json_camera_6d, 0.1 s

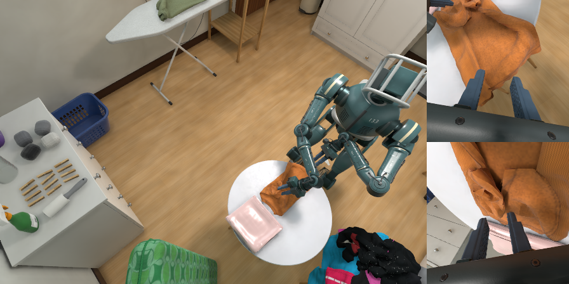R 389 278 1401, -65 36 67, 58 80 14, 28. L 612 118 1467, -61 66 44, 7 -51 86, 38. Base. Camera 2134, 2 -47 -88
{"right": {"position": [0.389, 0.278, 1.401], "rotation": [0.488, -0.485, 0.726, 0.585, 0.799, 0.141], "gripper": 0.028}, "left": {"position": [0.612, 0.118, 1.467], "rotation": [-0.793, -0.550, -0.262, 0.069, -0.509, 0.858], "gripper": 0.038}, "base": [0.000, 0.000, 0.000]}

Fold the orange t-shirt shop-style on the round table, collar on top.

{"right": {"position": [0.386, 0.258, 1.390], "rotation": [0.488, -0.457, 0.744, 0.639, 0.768, 0.052], "gripper": 0.038}, "left": {"position": [0.612, 0.117, 1.467], "rotation": [-0.793, -0.549, -0.262, 0.069, -0.509, 0.858], "gripper": 0.038}, "base": [0.000, 0.000, 0.000]}
